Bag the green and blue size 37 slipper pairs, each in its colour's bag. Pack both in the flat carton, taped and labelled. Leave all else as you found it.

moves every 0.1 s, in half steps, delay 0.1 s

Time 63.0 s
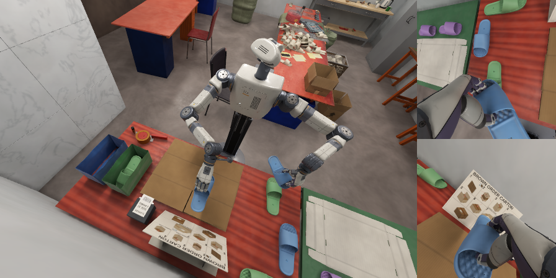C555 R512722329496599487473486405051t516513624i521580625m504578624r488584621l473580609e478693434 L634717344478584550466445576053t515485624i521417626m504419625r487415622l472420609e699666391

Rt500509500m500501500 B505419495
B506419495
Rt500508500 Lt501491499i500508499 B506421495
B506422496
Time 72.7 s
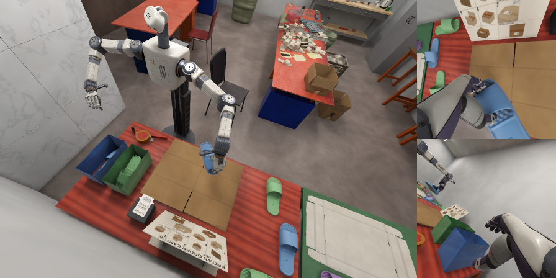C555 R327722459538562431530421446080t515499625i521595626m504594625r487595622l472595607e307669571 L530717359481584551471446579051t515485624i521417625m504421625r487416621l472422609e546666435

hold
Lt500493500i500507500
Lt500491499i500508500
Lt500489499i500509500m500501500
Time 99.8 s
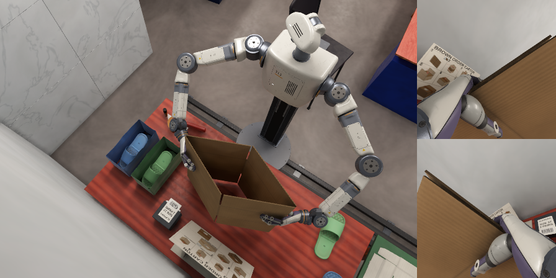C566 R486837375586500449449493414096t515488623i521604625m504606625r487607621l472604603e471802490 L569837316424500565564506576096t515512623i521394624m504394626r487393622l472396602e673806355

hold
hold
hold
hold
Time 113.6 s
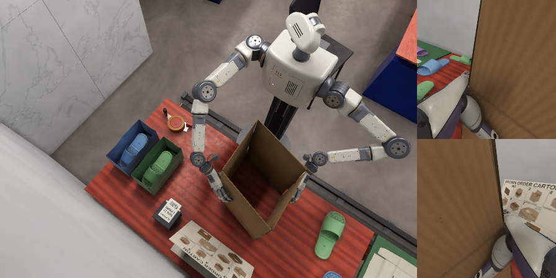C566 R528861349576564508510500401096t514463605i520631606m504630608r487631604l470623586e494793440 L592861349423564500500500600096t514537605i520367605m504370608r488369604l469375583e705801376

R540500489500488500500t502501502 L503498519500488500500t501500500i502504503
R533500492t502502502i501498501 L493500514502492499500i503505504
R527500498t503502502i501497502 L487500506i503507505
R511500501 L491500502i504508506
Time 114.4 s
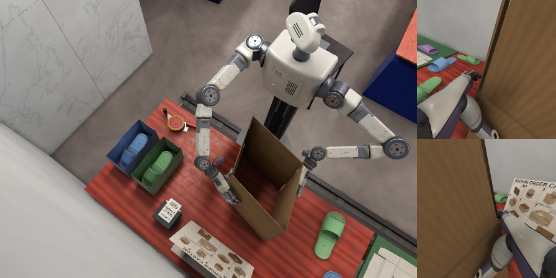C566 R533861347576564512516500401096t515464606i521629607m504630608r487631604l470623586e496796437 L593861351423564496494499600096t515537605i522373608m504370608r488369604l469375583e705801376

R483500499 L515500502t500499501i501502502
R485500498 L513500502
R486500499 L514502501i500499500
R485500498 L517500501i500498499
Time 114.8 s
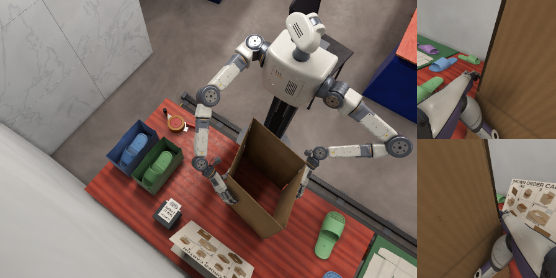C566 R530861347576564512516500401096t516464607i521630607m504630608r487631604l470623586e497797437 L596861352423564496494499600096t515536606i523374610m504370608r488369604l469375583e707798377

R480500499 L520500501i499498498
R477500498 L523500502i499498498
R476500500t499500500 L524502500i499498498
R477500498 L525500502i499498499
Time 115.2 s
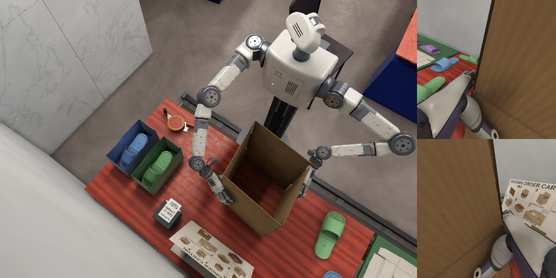C566 R525861347576564512516500401096t517464607i521630607m504630608r487631604l470623586e498798437 L600861352423564496494499600096t515536606i522372608m504370608r488369604l469375583e708793378

R477500498t498499499 L524500503499502498500
R476500497t499499499 L524500503
R477500498 L521500503500502500500
R486500499 L514500501
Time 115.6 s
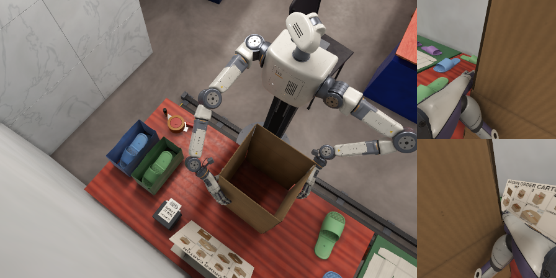C566 R521861346576564512516500401096t515464606i521630607m504630608r487631604l470623585e499800436 L605861353424564497495500600096t515536606i521370607m504370608r488369604l469375583e709787379

R494500500
hold
hold
hold
R466488519488506495500t500507507i500488509m500490509r500489509l502490510 L512496492495512491500t500493507i500511509m500510509r500510509l503508509
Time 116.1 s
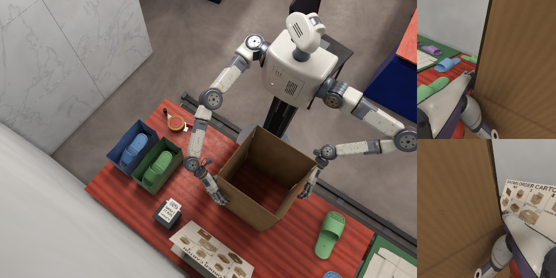C566 R520861346576564512516500401096t515464606i521630607m504630608r487631604l470623585e500801436 L606861353424564497495500600096t515536606i521370607m504370608r488369604l469375583e709786379

R431474536475512490500t500512510i500487510m500488510r500488510l502489511 L521490484487522482500t500488510i500513510m500512510r500512510l503509510
R403466550467516486500i500487510m500488510r500488510l502488511 L527486479485530476500i500513510m500512510r500511509l502508509
R407466552465516488500t500509506i500488508m500487508r500488508l500490508 L524484482485530476500t500502499i500513508m500513508r500512508l501509508
R414468551467518489500t500506503i500488507m500487507r500487508 L524486479486532478500t500509492i500512507m500513507r500511507l500511508
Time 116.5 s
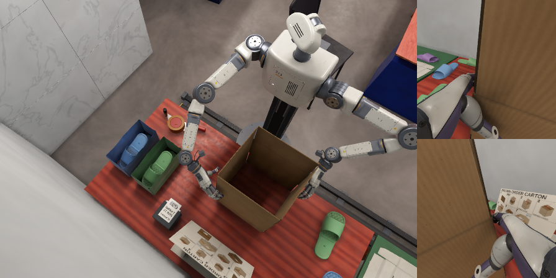C566 R507856352580559496508483402096t515474615i521617618m504618619r487619615l472610598e486801450 L610859350431573503511507599096t515526615i521383618m504382619r488381614l472384593e710775380

R424466547467518489500t500504502i500494503m500494503r500494503 L527488476486532478500t500503497i500500499m500500499r500505503l500505504
R437470550467518492500t500504502i500495503m500495503r500495503 L527488476487532479500t500492504i500499498m500497497l500501501
R450472549466518495500t500505503r500497501 L526486478487532479500t500491506i500501499m500498498r500502501l500501501e503466516
R469476553468520496500t500508505r500497502e465514594 L523486480487532479500t500491505i500504502m500502501l500503502e506476516
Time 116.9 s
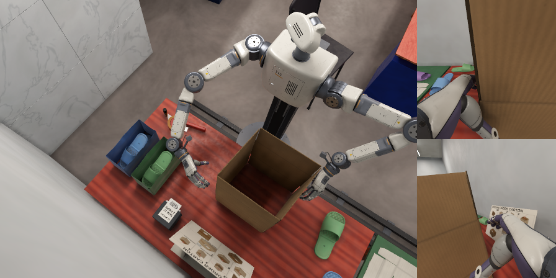C566 R492849362581550470493459409096t515481619i521608623m504608625r487609621l472605602e477804467 L616857345446584509536513592096t515525615i521388619m504386620r488388619l472390599e710767382

R490476556469522498500t500501500i500497501m500499500 L521486482487534479500t500501500i500499501m500502503r500503502l500505503
R517474559471524504500t500513503i499491503m500495501 L521486482489534481500t500493506i500504504m500502503r500503502l500503502
R540472561474526507500t500503501i499500500m500499500 L521486482490534482500t500489507i500501502m500503503
R563466560479528513500t500510503i500497501m500497500 L521486482491534484500t500489506i500506503m500506503
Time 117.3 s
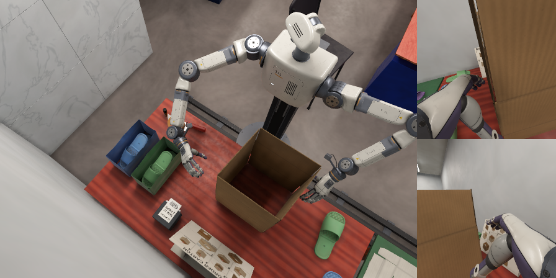C566 R492844371575544451481443420096t515489622i521602626m504605625r487607622l472605602e472807489 L620855342459590513556514582096t515522619i521390622m504388623r488392621l472395602e710762384

R577460555485526516500t500517503i500494501m500496500 L518486481491536484500t500485503i500510503m500509502
R587446549491524521500t500498500i500502499m500501500 L515484484493538485500t500499500i500502501m500503501
R588436543498522523500t500492498i500505498m500503500 L514484485494538487500t500501500
R579422532505520527500 L512480487495538491500
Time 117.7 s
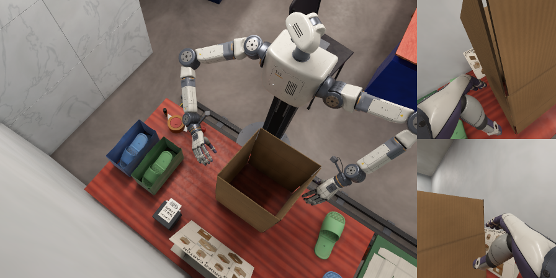C566 R506835381559547434475433430090t515497625i521600626m504603625r487607622l472605602e474814510 L624852339472595516576511564096t515509623i521399626m504395625r488393622l472395602e710761384

R564414524511516530500t500495499 L514476485496538495500
R545400512515512532500t500498500 L516470478497540500500
R528396499516506531500 L518466471497540503500
R510400484518500532500 L516464460495540507500
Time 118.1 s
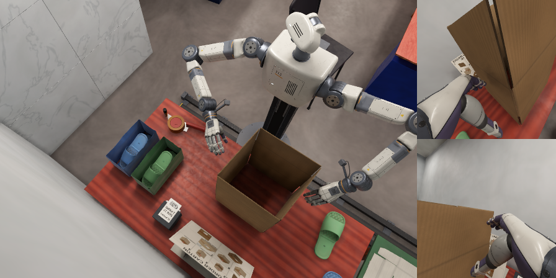C566 R517818385541562433481434427096t515487623i521605624m504606625r487607622l472605602e474813511 L628847336480596520590510542096t515512623i521395624m504394625r488393622l472395602e711766384

R499414474518492532500 L512466453491538508500
R493432464513486531500 L505468448488538511500
R494450457509478529500 L498468452486536512500
R499474453504474526500 L490472455488534513500
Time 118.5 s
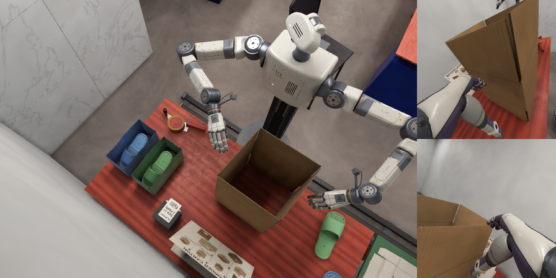C566 R517803380530576443499440420096t515488623i521605624m504606625r487607622l472605602e469795500 L629840327479596519597518516096t515512623i521395624m504394625r488393622l472395602e710778380

R503490449500470524500 L484472458486534515500
R511512448497468521500 L480476459486532517500
R518522447493466519500 L476476460483530520500
R525532446495466518500 L471478461483528523500
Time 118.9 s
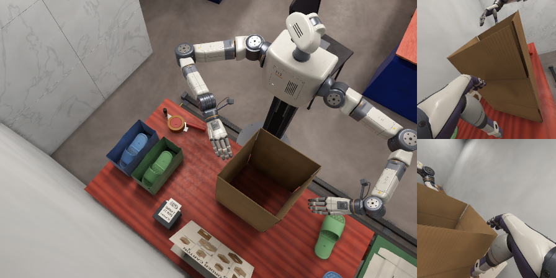C566 R518802371528581449525442422096t515488623i521605624m504606625r487607622l472605602e469792488 L626834318472595515595529491096t515512623i521395624m504394625r488393622l472395602e704794373

R526530448495468515500 L470478465484526522500
R518520466496478511500 L477486477489516515500
R508510485 L489494491495508507500
hold
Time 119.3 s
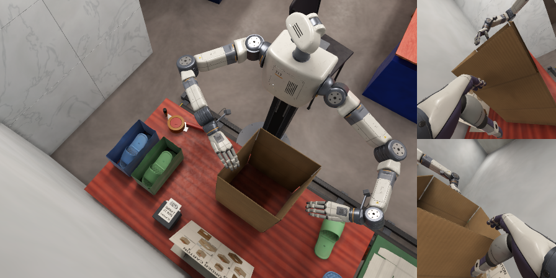C566 R522807362530582452544443430096t515488623i521605624m504606625r487607622l472605602e472797478 L621831312462592511588539475096t515512623i521395624m504394625r488393622l472395602e697802368

hold
hold
hold
R497502497
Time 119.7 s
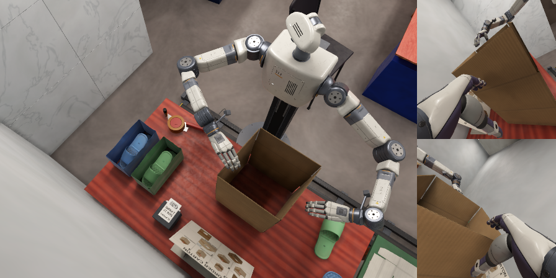C566 R522807363530582451544443431096t515488623i521605624m504606625r487607622l472605602e472797478 L621830313462592511588539474096t515512623i521395624m504394625r488393622l472395602e697802368

R497502497 L500502497
L500502500
hold
hold
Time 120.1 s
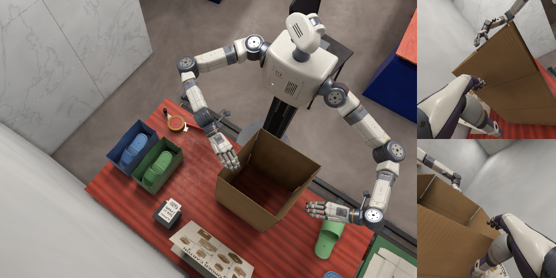C566 R522807362530582451544443431096t515488623i521605624m504606625r487607622l472605602e472798478 L621831312462592511588539474096t515512623i521395624m504394625r488393622l472395602e696803368

hold
hold
Lt517490503i501493497m500497500
Lt546464498i503480490m500484497r499493497l499499499
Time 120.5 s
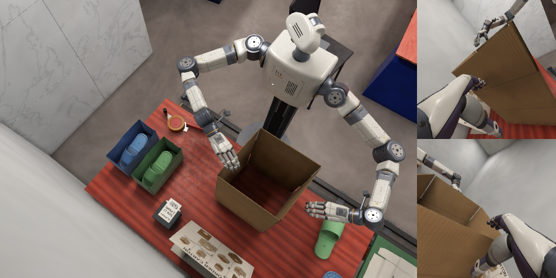C566 R522807362530582451544443431096t515488623i521605624m504606625r487607622l472605602e472798478 L621831312462592511588539474096t518511624i521394624m504393625r488393622l472395602e696803368

Lt559433481i504472483m500470490r497479491l496494496
Lt541413461i505466474m500461481r496474486l492489491
Lt501417454i503479482m500473484r496472481l490485486
Lt482446468m500486489l493490490
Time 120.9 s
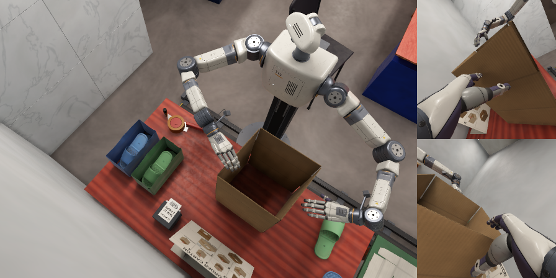C566 R522807362530582451544443431096t515488623i521605624m504606625r487607622l472605602e472798478 L621831312462592511588539474052t578424591i526361602m504354609r484367608l465385594e696803368

Li501497496m500493492r498489490
Lt490491494i501498497r499495495l498496496
R502500499 L502500499t493496498
R508500491 L506498489r500499499
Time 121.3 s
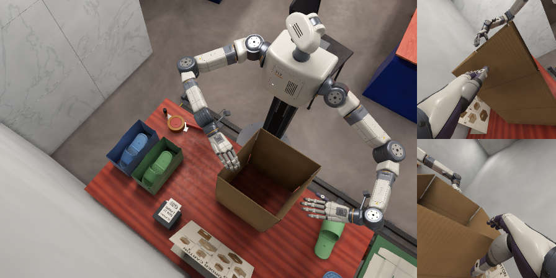C566 R522807362530582451544443431096t515488623i521605624m504606625r487607622l472605602e472798478 L621831312462592511588539474029t558397575i527359600m504347602r482355597l460377586e696803368

R518498481500500497500 L510498481i500497497l500499498
R532498472 L492500494l500499498
R541500467 L471502515i500497497
R542500469 L461500529i500498497l500499499
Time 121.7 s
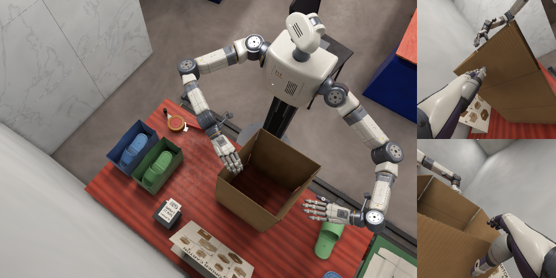C566 R527807357531582452543443430096t515488623i521605624m504606625r487607622l472605602e474797472 L619831311462592511588539474030t555396575i527356597m504347602r482355597l461378586e695804367

R536498474 L467496526500498497500
R527498482 L476496521499498496500l499498498
R519500486e505486482 L481498514498500494500i500499498m501501501
R513500491t502503501e502486490 L488500508i500499498m501501501l499499498
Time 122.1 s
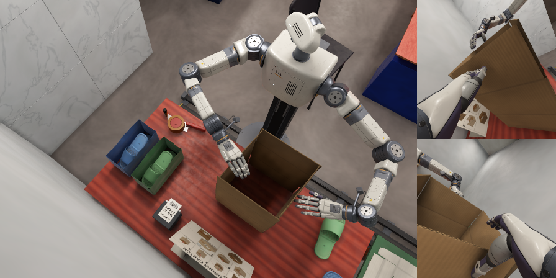C566 R533807353531582452543443430096t513484622i521605624m504606625r487607622l472605602e475796467 L614830316465593510590536474029t555396575i526358599m504348602r482355597l460377585e696803368

Rt503504502e500492497 Li500498497l500499498
Rt504506502 L498502501i500498497m500500501
Rt505507503 Ll500499499
Rt505507503 Lm500500502
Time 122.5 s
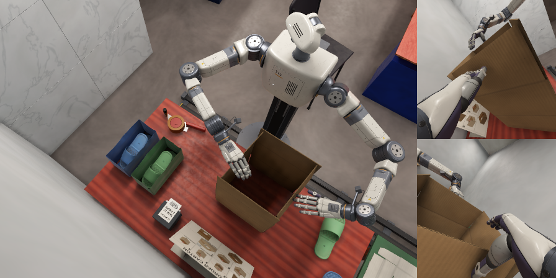C566 R534807353531582452544443430096t513484622i521605624m504606625r487607622l472605602e476794466 L614830316465593510589537474028t555396575i526359600m504348603r482355597l460378586e696803368

R506500498t505508503 L495500504m501499500l500498498
R512502492t505508503 L490500506m501499499l500498498
R524504482500502500500t505508503 L479502516500500497500m501501501
R537510473501502502500t505508503 L467506523498500494500m501498497
